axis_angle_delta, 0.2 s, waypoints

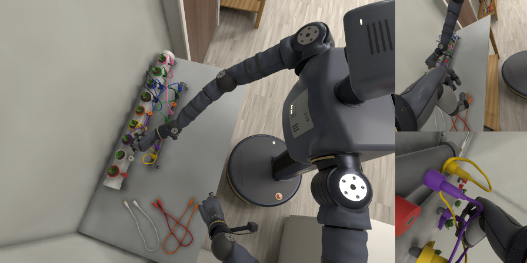R 771 -15 132, 95 -27 -17, 27 96 0, 0, tips 17 36 105, 18 57 108, 7 45 62, -10 43 56, -22 41 51. L 378 279 221, 0 0 -100, -35 94 0, 10, tips 18 -29 107, 18 -65 108, 6 -43 74, -10 -41 66, -21 -39 60. Base. Camera 396 277 1106, 6 -33 -94, -100 -3 -5

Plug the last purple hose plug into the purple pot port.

right position: -0.2 0.0 -0.2; rotation: 0.30 0.01 -0.95 0.1; gripper: 0.0; thumb: 0.3 1.8 -1.0; index: 0.4 -1.8 -1.1; middle: 0.0 0.0 0.0; ring: 0.0 0.0 0.0; little: 0.0 0.0 0.0
left position: 0.0 0.0 0.0; gripper: 1.0; thumb: 0.0 0.0 0.0; middle: 0.0 0.0 -0.1; ring: 0.0 0.0 0.0; little: 0.1 -0.1 -0.1
base: 0.0 0.0 0.0
